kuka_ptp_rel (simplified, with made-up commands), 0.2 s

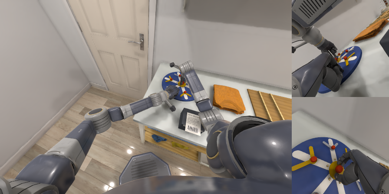R joints 43 48 -47 73 4 -85 52, 589 -417 34, -1 0 -100, 61 -79 0, 28, tips 15 25 124, 24 68 126, 6 68 125, -9 40 65, -22 39 59. L joints -18 56 -76 52 17 -12 40, 489 -323 19, 25 -48 -84, -39 74 -54, 0, tips 21 -44 80, 17 -51 125, 6 -43 74, -10 -40 66, -22 -38 60. Torso joints 581. Base. Head -12 53. Camera 104 -15 584, 59 -13 -80, -21 -98 0

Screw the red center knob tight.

R: PTP_REL {A1 6.74, A2 -1.10, A3 0.05, A4 1.66, A5 14.49, A6 9.40, A7 -26.99}
R: GRIP(28.5)
L: PTP_REL {A1 -0.35, A2 0.06, A3 0.12, A4 -0.33, A5 -0.05, A6 -0.02, A7 0.04}
SET_base({forward 0.1, left -0.1, turn_left 0.05})
